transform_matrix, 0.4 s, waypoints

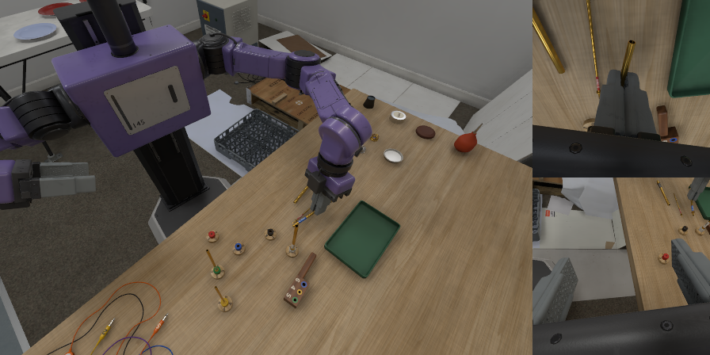R 362 -222 192, 11 88 -47, 90 11 41, 94. L 631 165 49, 8 -18 -98, 99 -7 10, 5. Camera 808 -123 572, -49 37 -79, 60 80 0
right matrix: -0.415 0.904 0.105 0.362 0.467 0.112 0.877 -0.222 0.781 0.413 -0.469 0.192; gripper: 0.094
left matrix: 0.091 0.992 0.085 0.631 0.981 -0.075 -0.179 0.165 -0.171 0.100 -0.980 0.049; gripper: 0.005

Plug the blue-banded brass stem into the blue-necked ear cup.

right matrix: -0.415 0.904 0.106 0.362 0.469 0.113 0.876 -0.222 0.780 0.413 -0.470 0.192
left matrix: 0.383 0.856 0.346 0.596 0.912 -0.410 0.005 0.117 0.147 0.314 -0.938 0.083; gripper: 0.000
